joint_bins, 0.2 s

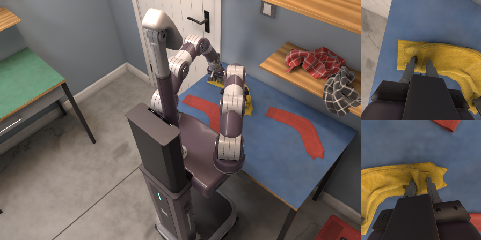R joints -35 55 18 67 -23 39 92, 507 61 783, 20 -16 -97, -63 -78 1, 31. L joints 13 49 21 75 2 20 -3, 571 304 784, 25 4 -97, 20 -98 1, 31. Torso joints 655. Base. Camera -498 -601 2066, 41 51 -76, 70 -70 -9

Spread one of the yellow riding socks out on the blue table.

128 125 130 131 126 126 129 105 130 128 128 128 130 129 125 105 128 128 128 128
